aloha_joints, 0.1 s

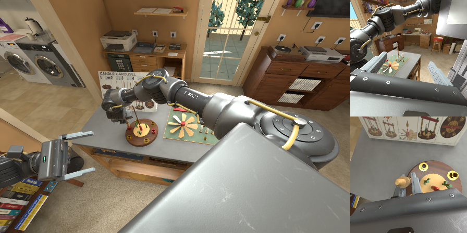R joints 80 3 -111 55 -57 -27 -17, 711 -129 130, 50 -18 -84, -35 -94 -1, 14. L joints 60 43 -70 106 -34 45 -142, 427 54 369, -37 -93 -7, -88 37 -29, 110. Torso joints 927. Base. Head -39 50. Camera 110 -49 758, 50 -41 -76, -64 -77 0
[1.052, 0.744, -1.230, 1.841, -0.585, 0.781, -2.476, 1.00, 1.392, 0.050, -1.942, 0.956, -0.996, -0.478, -0.291, 0.13, 0.927, 0.000, 0.000, 0.000, -0.689, 0.870]

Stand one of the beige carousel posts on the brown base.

[1.052, 0.744, -1.230, 1.842, -0.585, 0.781, -2.476, 1.00, 1.381, 0.043, -1.947, 0.938, -0.983, -0.477, -0.300, 0.07, 0.927, 0.000, 0.000, 0.000, -0.689, 0.870]
